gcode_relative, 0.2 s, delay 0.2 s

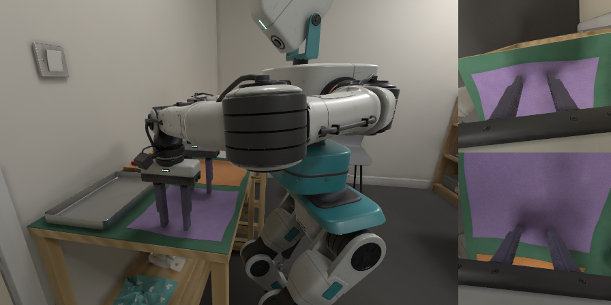R 366 -50 18, 0 0 -100, 92 -40 0, 50. L 441 124 18, 0 0 -100, 92 -40 0, 49. Base. Camera 403 622 357, -19 -93 -31, -98 20 -1

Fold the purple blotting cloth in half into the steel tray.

T1 G91 G1 X-0.1 Y0.1 Z-2.6
T2 G91 G1 X-0.1 Y-0.1 Z-2.7
